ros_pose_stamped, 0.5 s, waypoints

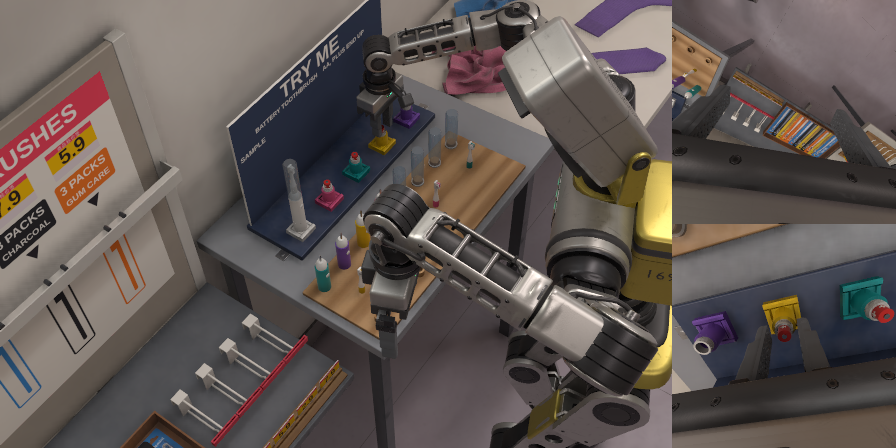R 511 -386 83, 0 0 -100, 37 93 0, 29. L 292 341 476, 0 0 -100, 0 100 0, 110. Base. Camera 114 1000 1514, 23 -59 -77, -96 -27 -8
right_pose: {position: {x: 0.5107, y: -0.3862, z: 0.0832}, orientation: {x: -0.187, y: -0.982, z: 0.001, w: 0.002}}
right_gripper: {position: 0.0293}
left_pose: {position: {x: 0.2924, y: 0.3405, z: 0.4760}, orientation: {x: 0.000, y: 1.000, z: 0.000, w: 0.000}}
left_gripper: {position: 0.1100}
base: {forward: 0.0000, left: 0.0000, turn_left: 0.000}

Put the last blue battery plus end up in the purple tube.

right_pose: {position: {x: 0.4155, y: -0.2766, z: 0.1385}, orientation: {x: -0.187, y: -0.982, z: 0.001, w: 0.001}}
left_pose: {position: {x: 0.2922, y: 0.3405, z: 0.4761}, orientation: {x: 0.000, y: 1.000, z: -0.001, w: 0.000}}
